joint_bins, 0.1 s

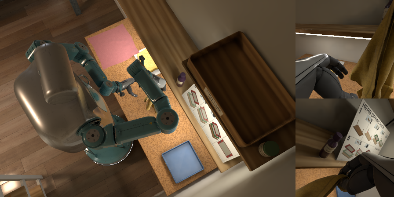R joints 93 29 -94 117 66 -115 136, 412 -160 474, 0 0 -100, 60 -80 0, 0, tips 16 45 122, 25 54 125, 4 55 124. L joints 33 16 -88 110 -17 -84 134, 351 -54 282, 30 -56 -77, -88 -48 1, 52, tips 15 -13 124, 21 -80 125, 4 -80 125. Torso joints 576. Base. Camera 108 -497 1698, 17 25 -95, 81 -59 -1

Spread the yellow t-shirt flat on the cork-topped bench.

128 128 128 128 128 128 128 1 128 128 128 128 128 128 128 128 128 125 118 129 121 125 117 131 137 128 128 128 128 128 128 128 128 128 128 128 128 128
